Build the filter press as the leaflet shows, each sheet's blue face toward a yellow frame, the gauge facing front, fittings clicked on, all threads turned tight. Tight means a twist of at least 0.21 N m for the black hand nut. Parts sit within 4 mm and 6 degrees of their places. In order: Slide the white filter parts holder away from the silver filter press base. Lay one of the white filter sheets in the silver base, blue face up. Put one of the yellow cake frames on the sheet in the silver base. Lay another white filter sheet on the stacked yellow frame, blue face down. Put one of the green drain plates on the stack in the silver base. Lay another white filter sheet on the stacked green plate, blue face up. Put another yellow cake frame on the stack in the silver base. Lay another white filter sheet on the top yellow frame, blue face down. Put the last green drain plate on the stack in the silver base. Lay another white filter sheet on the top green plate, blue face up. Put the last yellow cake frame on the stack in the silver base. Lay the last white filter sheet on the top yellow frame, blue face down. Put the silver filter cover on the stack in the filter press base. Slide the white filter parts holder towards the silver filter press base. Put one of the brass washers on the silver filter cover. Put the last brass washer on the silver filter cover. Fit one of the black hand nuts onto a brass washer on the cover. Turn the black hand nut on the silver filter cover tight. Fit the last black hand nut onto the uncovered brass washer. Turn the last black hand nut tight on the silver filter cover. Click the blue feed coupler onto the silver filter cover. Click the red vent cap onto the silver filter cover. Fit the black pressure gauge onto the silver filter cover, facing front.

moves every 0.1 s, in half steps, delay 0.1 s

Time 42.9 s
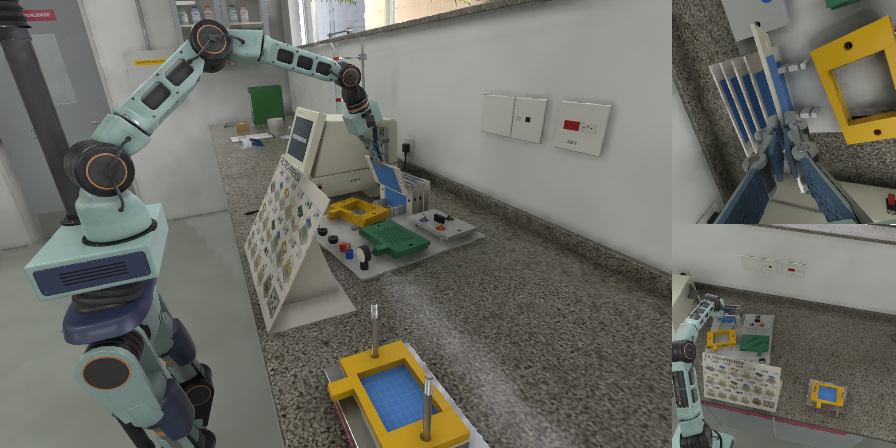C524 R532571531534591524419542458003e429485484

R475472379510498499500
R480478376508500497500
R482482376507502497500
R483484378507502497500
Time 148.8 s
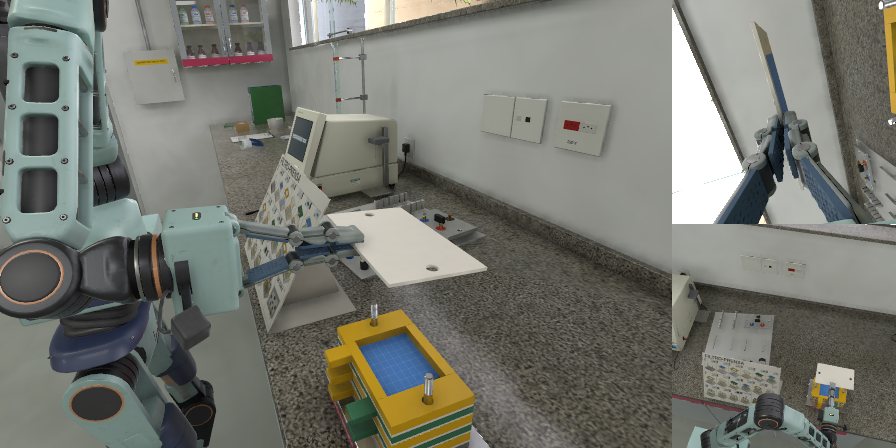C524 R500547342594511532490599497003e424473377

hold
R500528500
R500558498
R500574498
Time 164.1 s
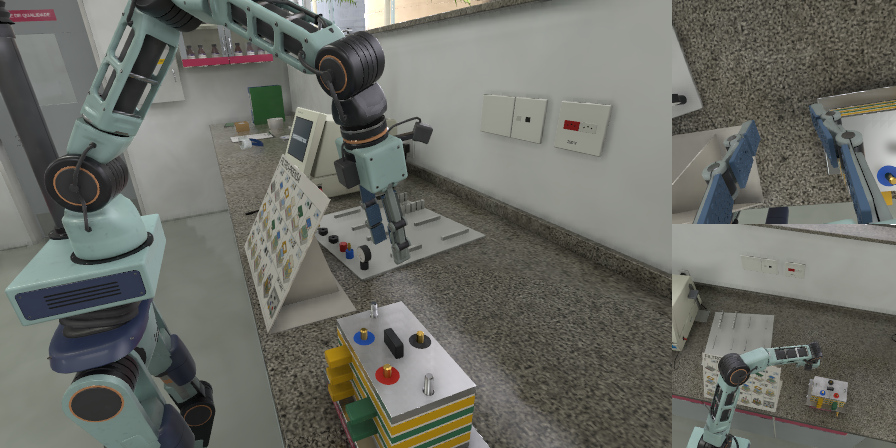C524 R519569389518597515540507409065e437471422

R504518622498496512537e502510555
R501518619498496512500e502512555
R501520619498494512500
R500526621496494512500
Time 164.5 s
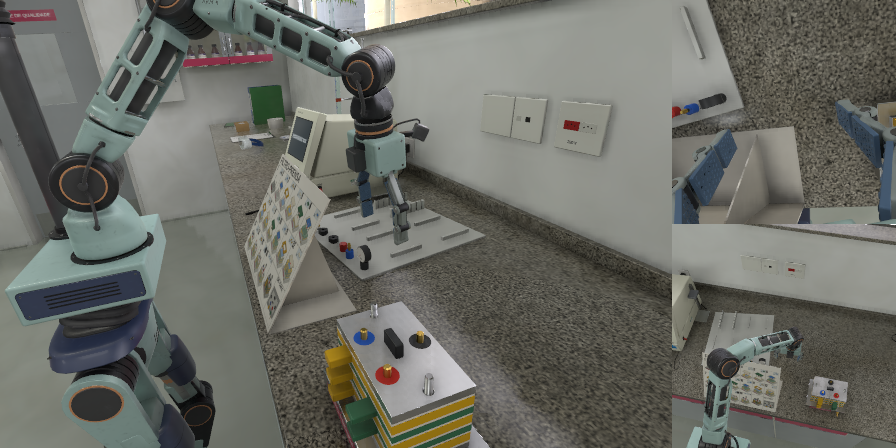C524 R519573416508599514543510410109e438473435

R499528619497496510500
R495532617497498508500
R495534618497496506500
R493536616497496504500e500528559
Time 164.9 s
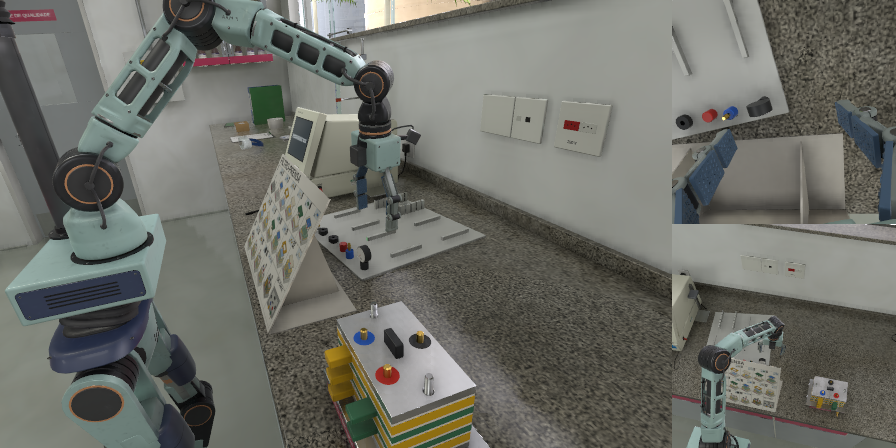C524 R519580442501599511545510411109e438477446

R493536614497498504500
R491540616496498501500
R489542616496498499500
R485546613496498499500
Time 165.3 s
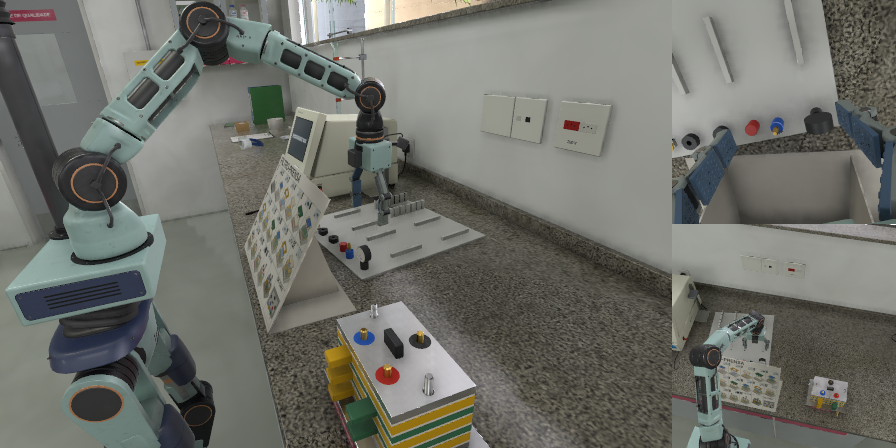C524 R517589471498600507546507412109e437485462

R486552611496498499500
R489562603494500497500e495552560
R489568591494500497500e496558558
R490566571494500497500
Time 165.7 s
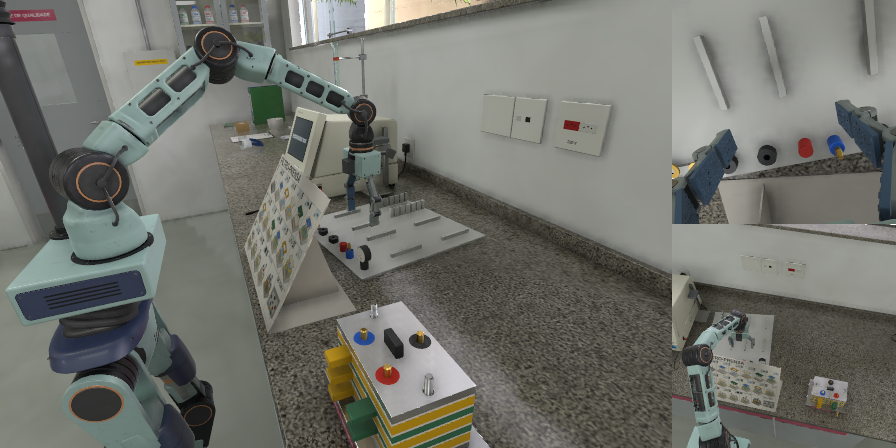C524 R514602494499600502547503412109e437497475

R495554546494502497500
R497530522
R499510504
hold
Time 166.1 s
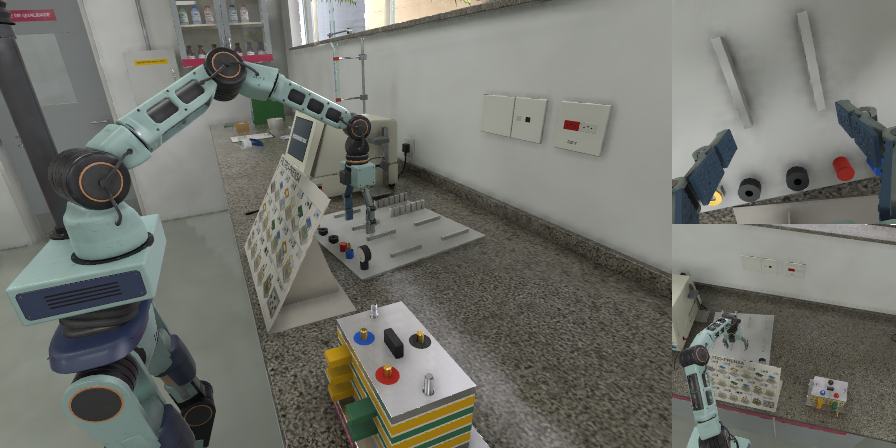C524 R513610500500600499546499411109e436503479

hold
hold
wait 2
R502500500
hold
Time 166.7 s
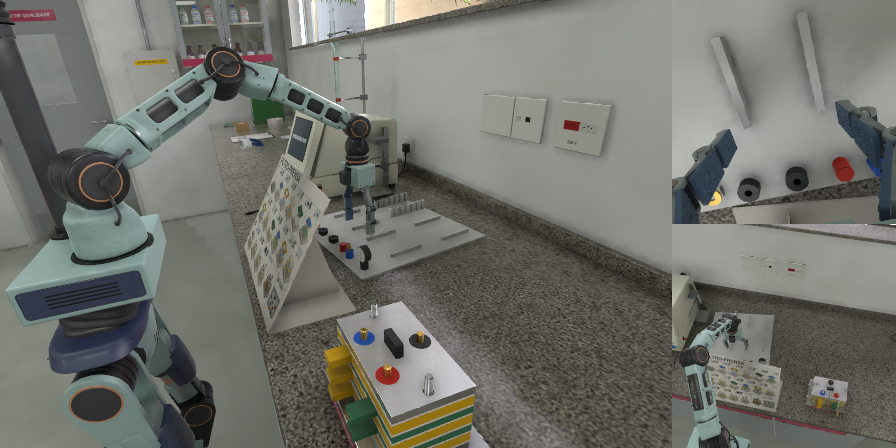C524 R513610500500600500546500411109e437503479

hold
hold
R504514503
R508528503500502500500
R506534503
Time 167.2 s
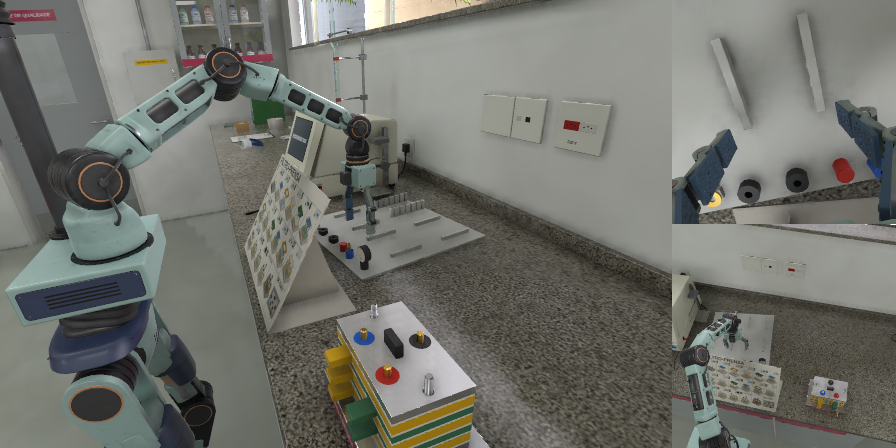C524 R514611500500600500546500411109e437504479

R504528501
R500514500
hold
R500500502
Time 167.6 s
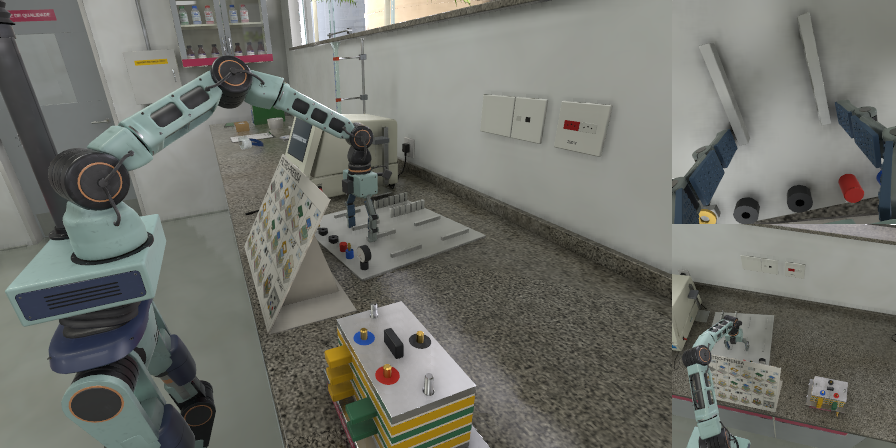C524 R515617500500600500545500411109e439507480

R500500502500500500476
hold
hold
hold
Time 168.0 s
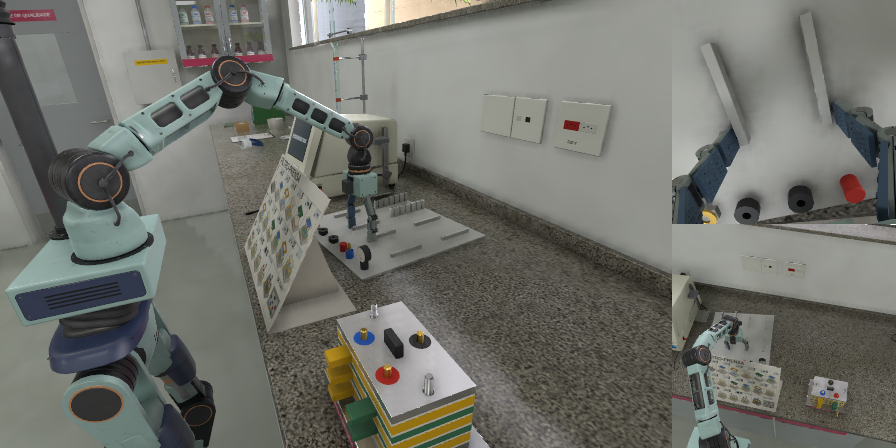C524 R515617501500600500545500411099e439507480

hold
hold
hold
hold
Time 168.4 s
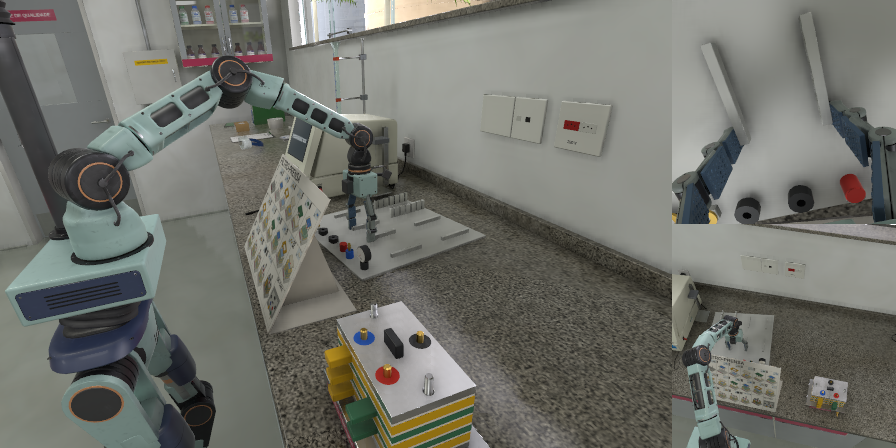C524 R515617501500600500545500411096e439507480

R508496503
R517494507
R532492515
R542492518
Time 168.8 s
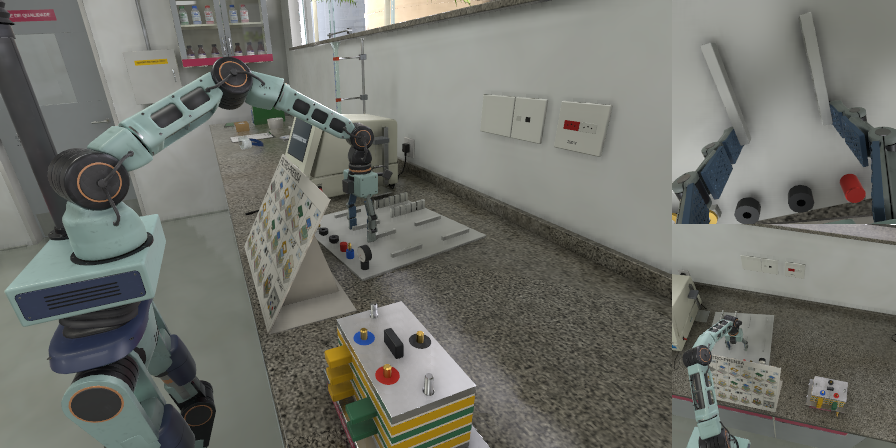C524 R516617501500600500546500411095e441510479

R542492516
R537494507
R528496490
R518498472
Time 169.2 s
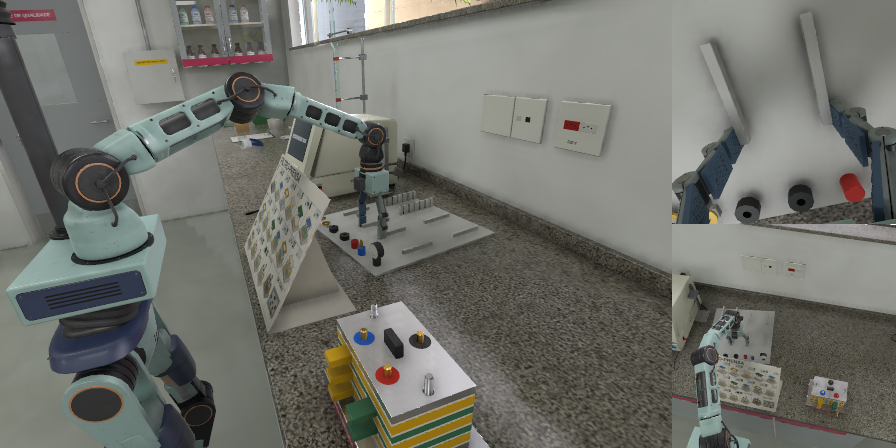C524 R524617504499600499546500411095e447518477

R518498458502500498500
R521498451502500498500
R526498449502500498500
R526498449
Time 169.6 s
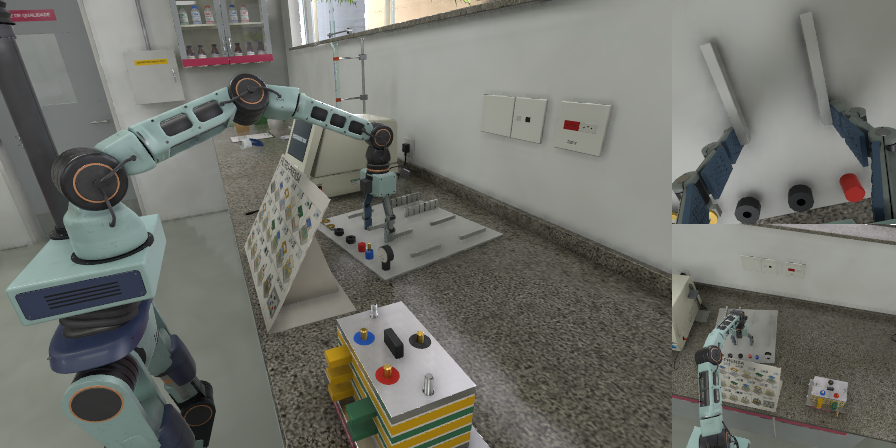C524 R528617498499600499548500412095e449517474

R526498449502500498500e511496483
R524498449
R523498451502500498500
R523498455
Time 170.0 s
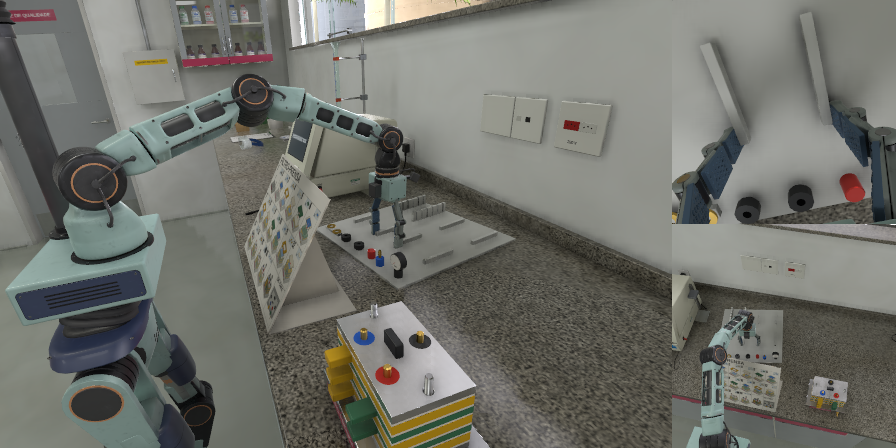C524 R533617488499600499550500413095e452517471

R515498470
hold
hold
R501500496502502498500
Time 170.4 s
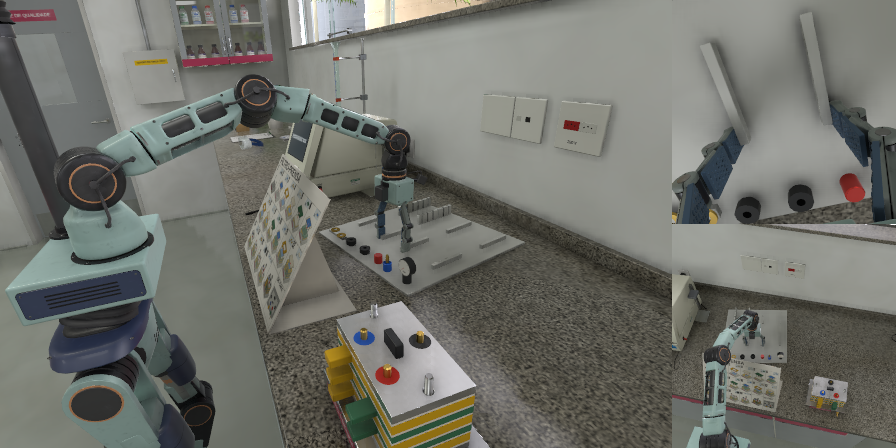C524 R535617482499600499550500414095e454518468

R500500498502500498511
hold
hold
hold
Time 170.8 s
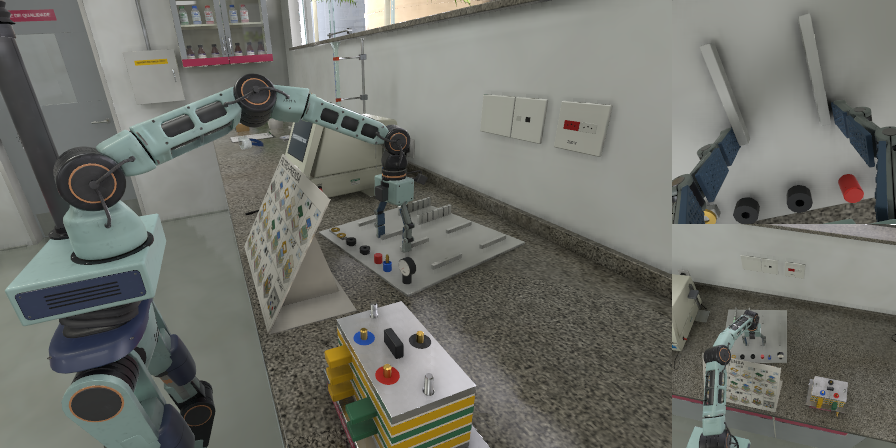C524 R536617482500600500551500414107e454517467

R500498502
R500476502
R498452500500502500500
R496440499500508500500
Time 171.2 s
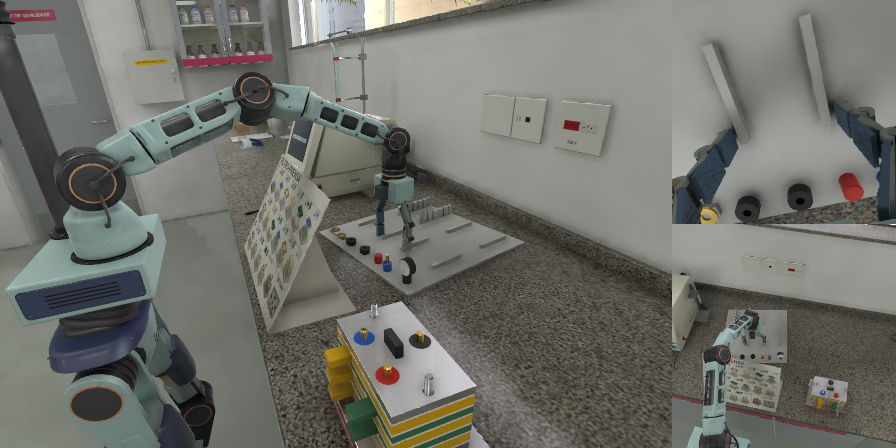C524 R536613482500600500550500414107e453514467

R492446503500518500500
R478466513498540502500
R456488522498562502460
R430498534498578502460e440466550
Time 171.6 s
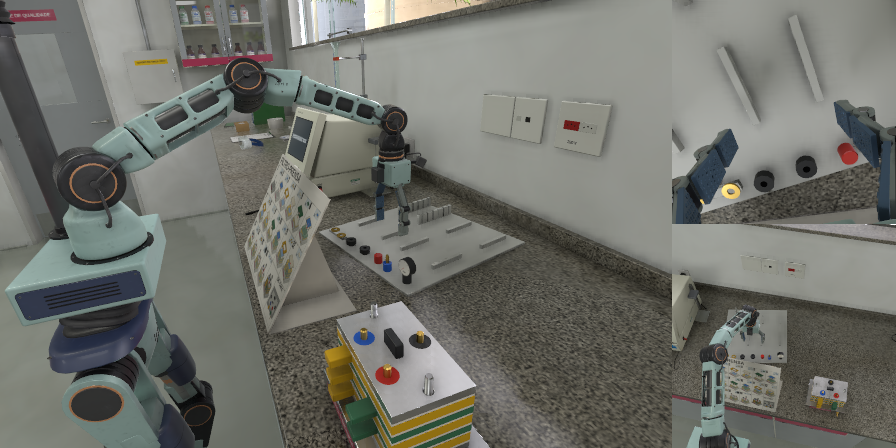C524 R533604483500600500536500407107e450509468

R409500543498588500460e423460559
R400502548498590500460e417464559
R405504545498586502460
R424508535498578502500
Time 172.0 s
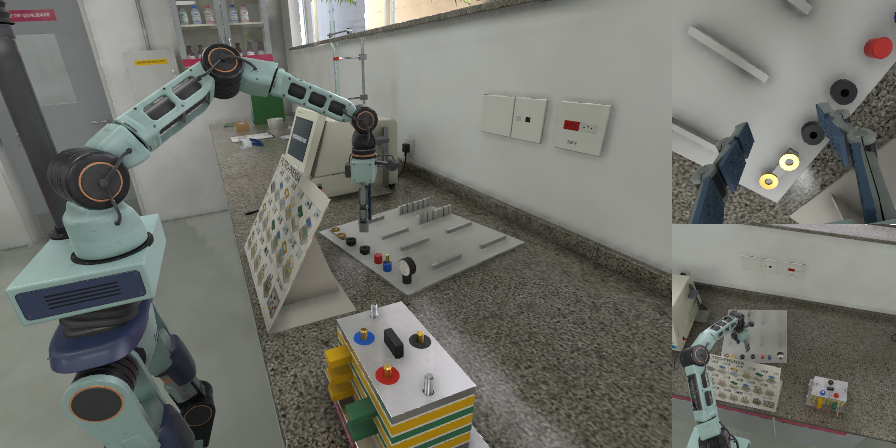C524 R515604492500600500472500404066e434500480

R441512528498566502500
R463512517498550502500
R483512508500536500500
R493508503500520500500
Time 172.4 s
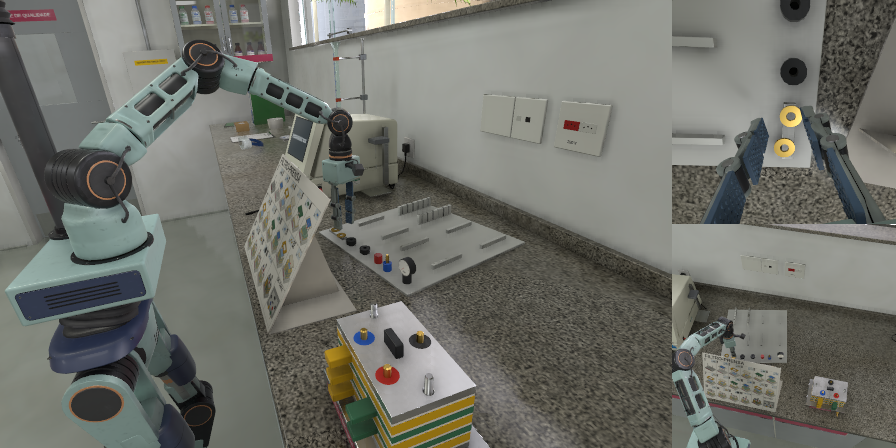C524 R501606498500600500429500429040e423498486

hold
R500500500
hold
R500502500
R496514497
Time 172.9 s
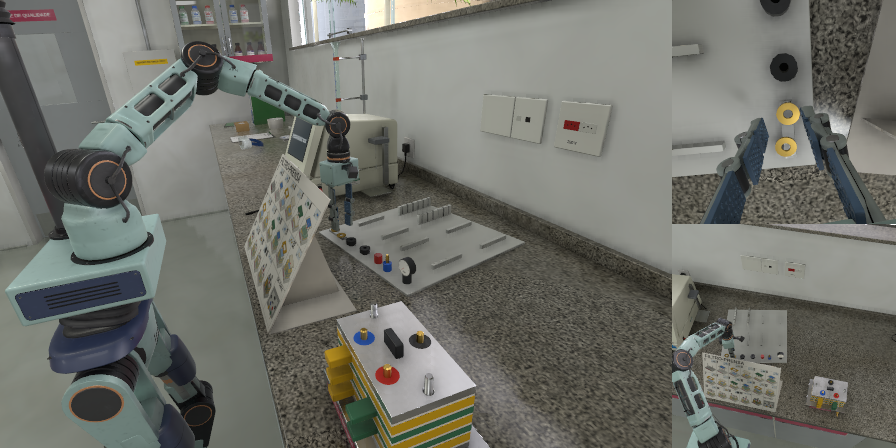C524 R501607498500600500423500436040e422499487

R495528495
R497532495e503516508
R498526498e503516508
R498514500
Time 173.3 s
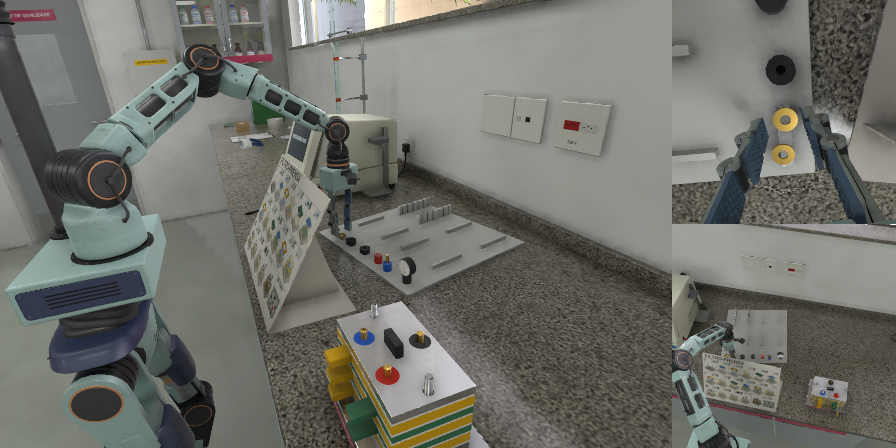C524 R500612497500600500423500436040e423501488

hold
hold
R500500500500500500476
hold
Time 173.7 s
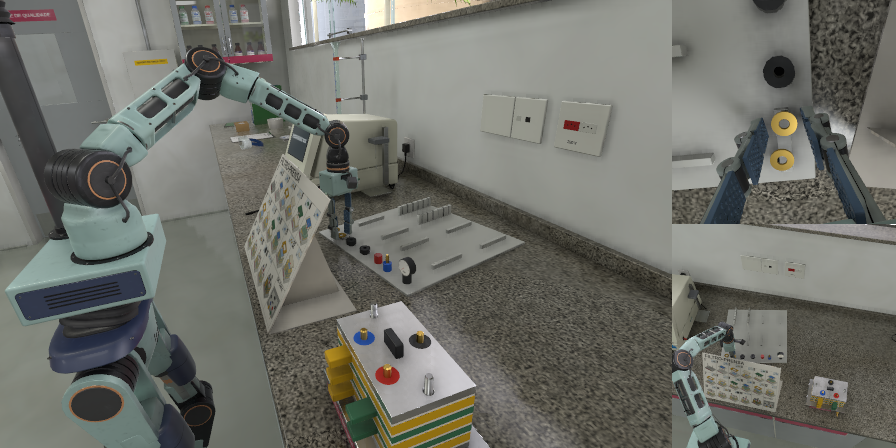C524 R500613497500600500423500436040e423502489

hold
hold
hold
hold
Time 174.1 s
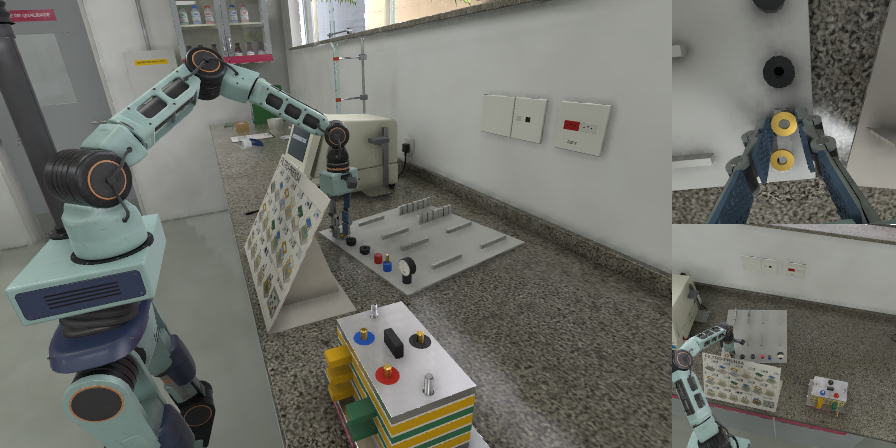C524 R500613497500600500423500436027e423502489

hold
hold
R503470494
R505442482500498502500
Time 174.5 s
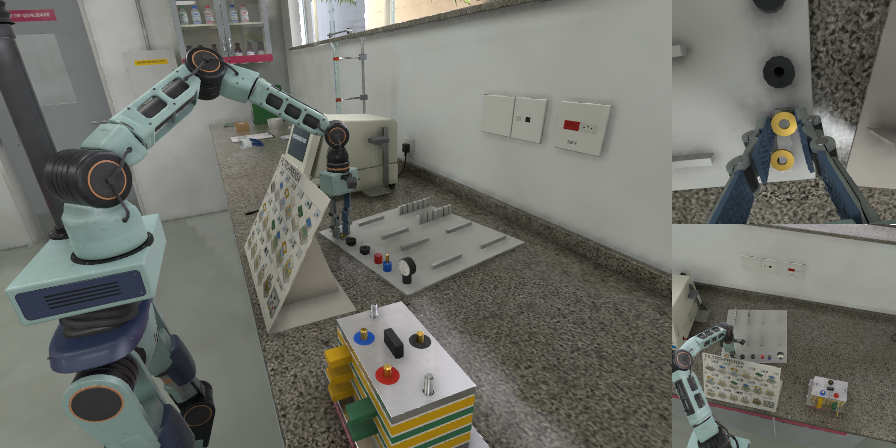C524 R500613497500600500423500436026e423502489

R507428451499498504500
R516432415499498506500
R520442394499500506500e522464459
R521454384499500506500e524474461
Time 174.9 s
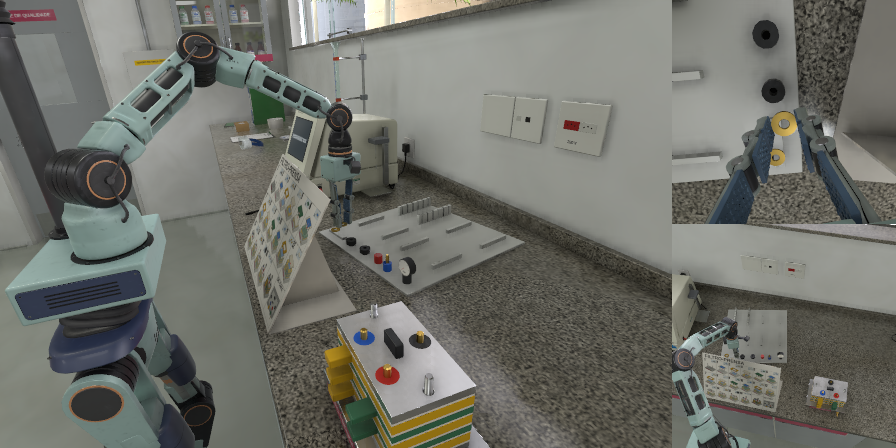C524 R502598484497600500424498435026e425491480

R519460382497500504500
R522460378
R522458378498500502500
R520460380495502503500
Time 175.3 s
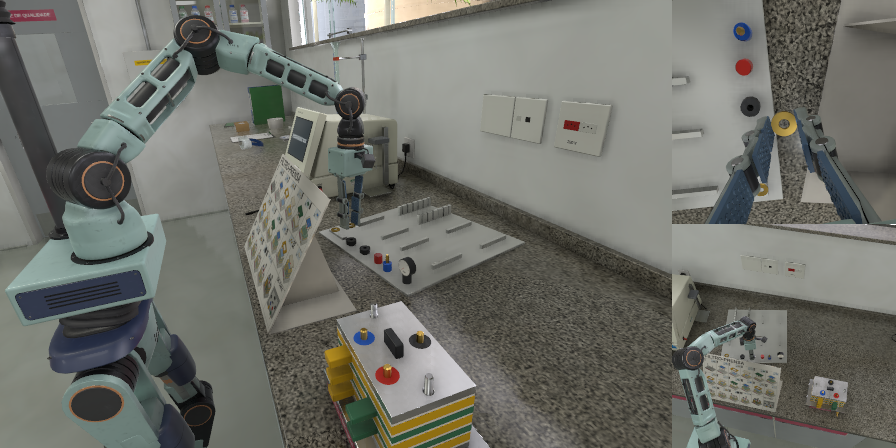C524 R507589457495600499424495435026e431485469

R519462384e528490458
R517462383e526490457
R516462377e527490451
R516468379498500500500
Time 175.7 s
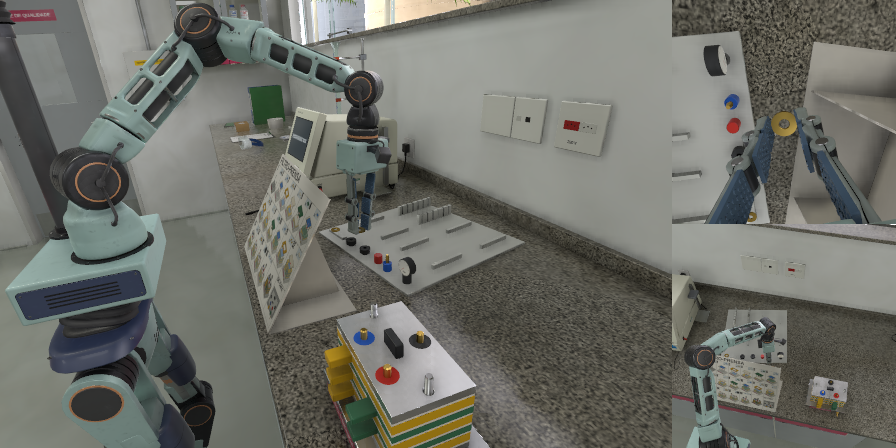C524 R511580431494600497424493435026e437483459

R516468377498500498500
R514466377498500498500
R510466376498500498500
R510466378499500496500e524502445
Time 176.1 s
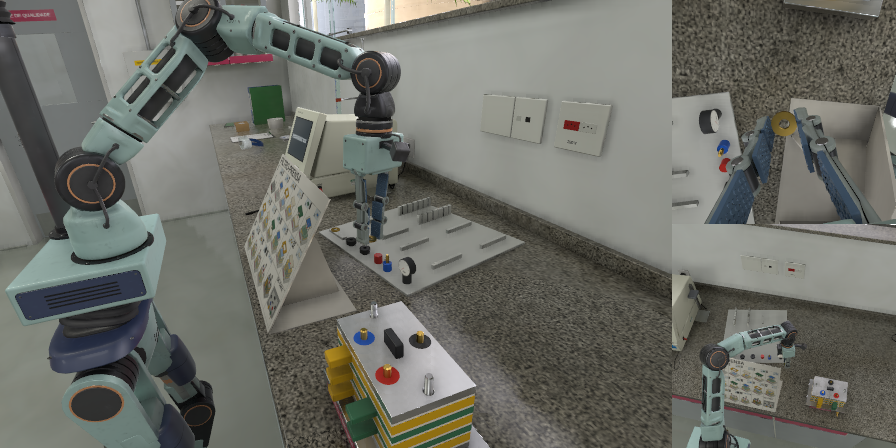C524 R514574407495600497424494436026e442482449

R506470376499500496500
R504478375499500496500
R500498377503500496500
R495520384505500495500
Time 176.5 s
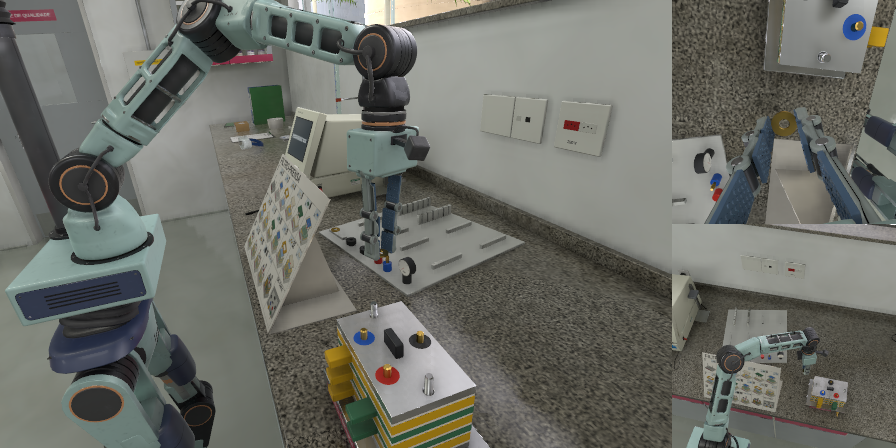C524 R515567376497600496424496435026e450483430

R492532406505500495500
R491534434503500496500
R497522467
hold
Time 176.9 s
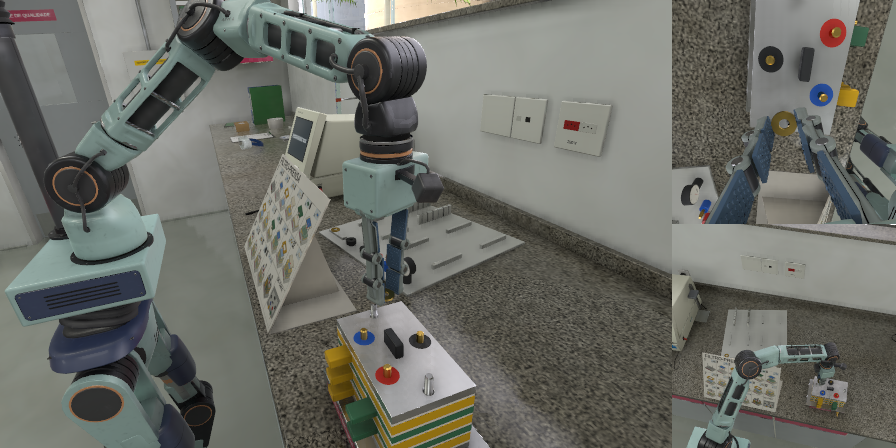C524 R513574357500600500424500435026e454487419

R500500502500500500500
hold
hold
R490500513e495494518
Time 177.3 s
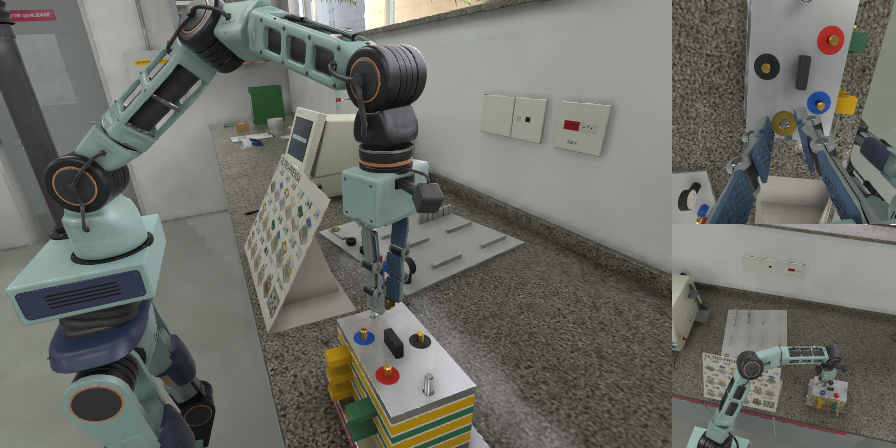C524 R513574357500600500424500435026e454487419

R482502524
R482506524
R485510518
R493512509
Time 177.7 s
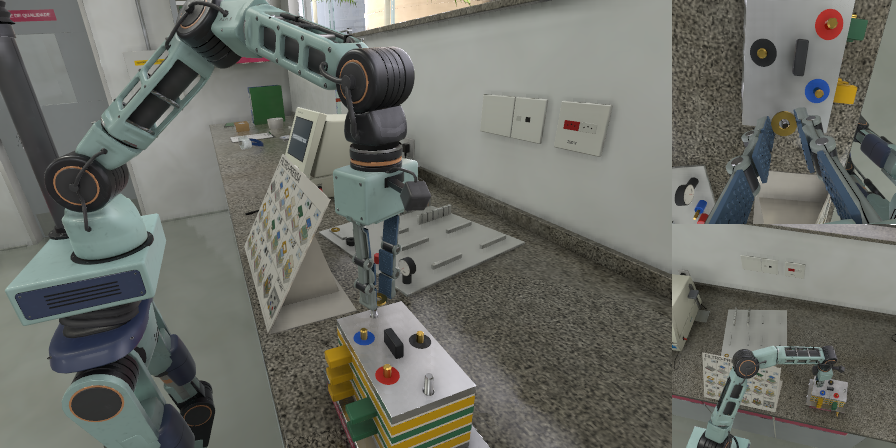C524 R510575361500600500424500435026e451484424

R498514502
R500518500
R502520500
R500522500
